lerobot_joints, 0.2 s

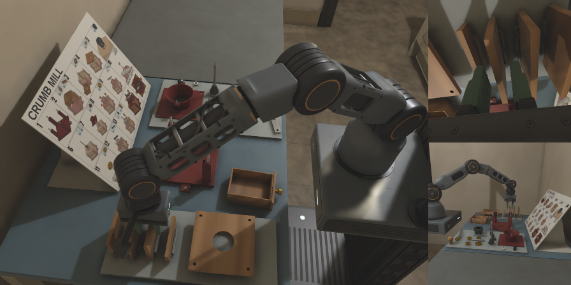R joints -29 50 66 0 63 -62, 567 285 93, 1 0 -100, 100 3 1, 28. Torso joints 520. Base. Camera 399 614 782, 7 -64 -77, -99 -12 2
{"j1.pos": -29.4, "j2.pos": 50.1, "j3.pos": 66.2, "j4.pos": -0.3, "j5.pos": 63.5, "j6.pos": -62.2, "grip.pos": 30, "t1.pos": 520.3, "forward.pos": 0.0, "left.pos": 0.0, "turn_left.pos": 0.0}

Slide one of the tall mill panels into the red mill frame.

{"j1.pos": -29.5, "j2.pos": 51.5, "j3.pos": 66.6, "j4.pos": -0.3, "j5.pos": 61.5, "j6.pos": -62.1, "grip.pos": 30, "t1.pos": 520.4, "forward.pos": 0.0, "left.pos": 0.0, "turn_left.pos": 0.0}
